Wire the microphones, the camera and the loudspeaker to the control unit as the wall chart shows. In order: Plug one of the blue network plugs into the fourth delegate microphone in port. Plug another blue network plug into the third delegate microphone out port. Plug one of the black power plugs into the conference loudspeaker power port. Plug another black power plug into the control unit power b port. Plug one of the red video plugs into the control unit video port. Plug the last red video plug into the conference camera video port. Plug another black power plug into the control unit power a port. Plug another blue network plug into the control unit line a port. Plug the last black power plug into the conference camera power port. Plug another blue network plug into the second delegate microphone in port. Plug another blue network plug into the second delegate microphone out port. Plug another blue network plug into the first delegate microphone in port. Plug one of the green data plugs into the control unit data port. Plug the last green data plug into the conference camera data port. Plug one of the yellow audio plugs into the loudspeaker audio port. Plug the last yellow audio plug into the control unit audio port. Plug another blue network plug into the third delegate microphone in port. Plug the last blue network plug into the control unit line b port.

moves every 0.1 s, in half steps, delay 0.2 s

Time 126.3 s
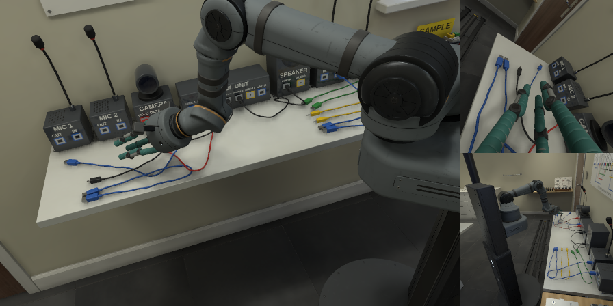C538 R415641427413545518455411509027e499551400

R471540488
R487526499
hold
hold
hold
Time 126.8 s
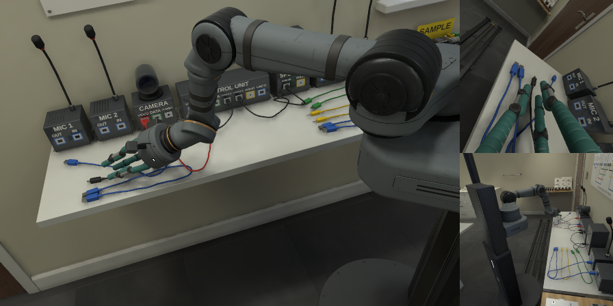C538 R410647424412545512455411506027e495559402

hold
hold
R482504503500490500497
R465508503500480500500
R459514506499474498500
R461516505500474500500
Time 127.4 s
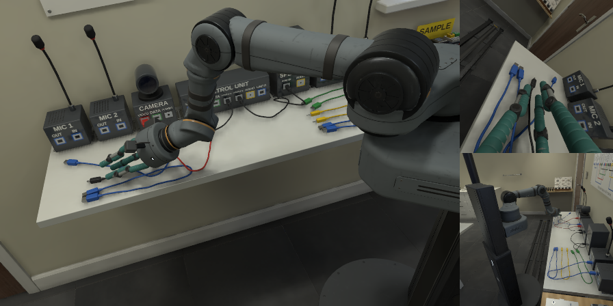C538 R406648425411545506455411502024e493561406

R469522504500480500500
R477526501498488501500
R487518501
R497506499500498500500
hold
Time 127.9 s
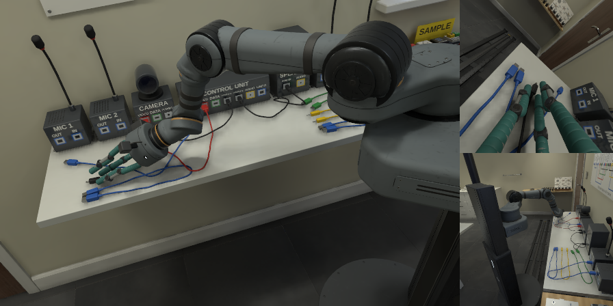C538 R399653426411545492455411496024e489569414

hold
hold
R493492499
R487486499
R489496500
